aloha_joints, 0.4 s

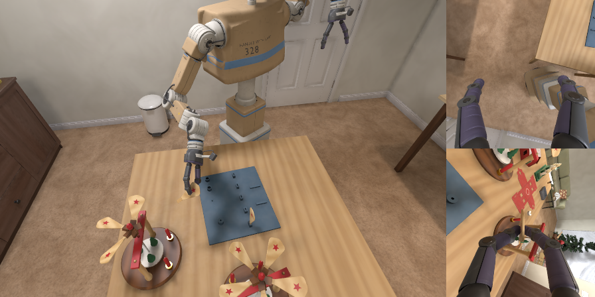R joints -7 36 17 104 -1 -59 64, 428 -634 232, 61 -57 -54, 15 -59 80, 0, tips 0 -6 145, 0 8 146. L joints 6 137 26 143 -46 30 -109, 290 301 459, 33 -11 -94, -23 -97 3, 126, tips 0 75 146, 0 -74 147. Torso joints 600. Base. Camera 882 -809 920, -57 40 -71, 61 80 -3
[0.106, 2.382, 0.449, 2.503, -0.811, 0.518, -1.900, 1.00, 0.000, 0.075, 0.146, 0.000, -0.074, 0.147, -0.125, 0.626, 0.295, 1.809, -0.014, -1.022, 1.121, 0.00, 0.000, -0.006, 0.145, 0.000, 0.008, 0.146, 0.600, 0.000, 0.000, 0.000]

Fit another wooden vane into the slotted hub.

[0.107, 2.383, 0.449, 2.503, -0.811, 0.519, -1.900, 1.00, 0.000, 0.075, 0.146, 0.000, -0.074, 0.147, -0.016, 0.805, 0.248, 1.579, -0.104, -0.914, 0.972, 0.00, 0.000, 0.009, 0.137, 0.000, -0.015, 0.134, 0.600, 0.000, 0.000, 0.000]
